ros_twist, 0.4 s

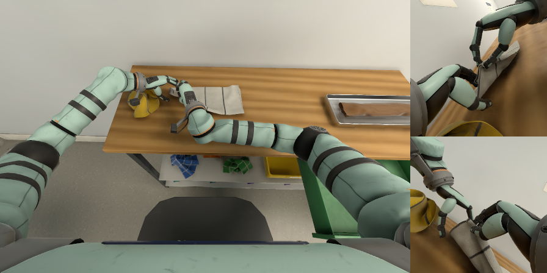R 541 94 921, 67 39 -64, 66 8 74, 0, tips 14 34 103, 18 47 105, 4 47 105. L 565 129 880, 6 -42 -90, -55 74 -38, 41, tips 12 -13 104, 18 -66 105, 3 -67 105. Base. Head 0 55. Camera 125 2 1355, 47 0 -88, 0 -100 0

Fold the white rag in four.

right_twist: {linear: {x: 0.000, y: 0.000, z: 0.000}, angular: {x: 0.00, y: 0.00, z: 0.00}}
right_gripper: {position: 0.000}
right_thumb: {thumb_x: 0.000, thumb_y: 0.000, thumb_z: 0.000}
right_index: {index_x: 0.000, index_y: 0.000, index_z: 0.000}
right_middle: {middle_x: 0.000, middle_y: 0.000, middle_z: 0.000}
left_twist: {linear: {x: 0.009, y: -0.045, z: -0.009}, angular: {x: 0.00, y: 0.00, z: 0.00}}
left_gripper: {position: 0.041}
left_thumb: {thumb_x: 0.000, thumb_y: 0.000, thumb_z: 0.000}
left_index: {index_x: 0.000, index_y: 0.000, index_z: 0.000}
left_middle: {middle_x: 0.000, middle_y: 0.000, middle_z: 0.000}
cmd_vel: {linear: {x: 0.000, y: 0.000}, angular: {z: 0.000}}
head: {pan: 0.00, tilt: 0.00}
